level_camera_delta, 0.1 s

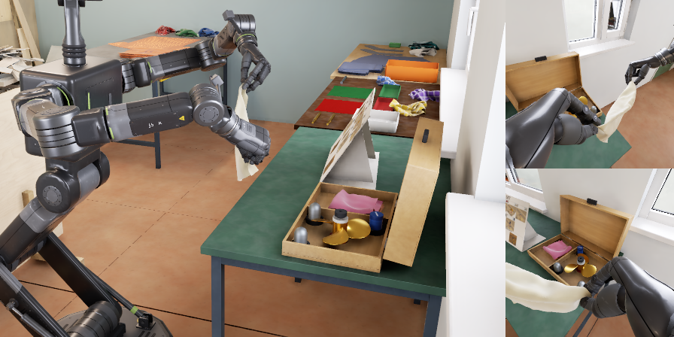R 6 465 1281, -2 85 52, 100 1 3, 0, tips 14 37 125, 24 47 125, 8 48 126, -10 43 56, -22 42 51. L -12 360 1576, -33 80 -50, -84 0 54, 0, tips 15 -44 125, 26 -50 126, 8 -50 126, -10 -43 56, -22 -42 51. Base. Camera 1556, 1 36 93, 100 -2 0

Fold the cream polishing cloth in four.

R501494500498497500500t502518494i497493497m498492496r500500500l500500500 L500501502500503500500t502481492i494511495m497510494r500500500l501501501
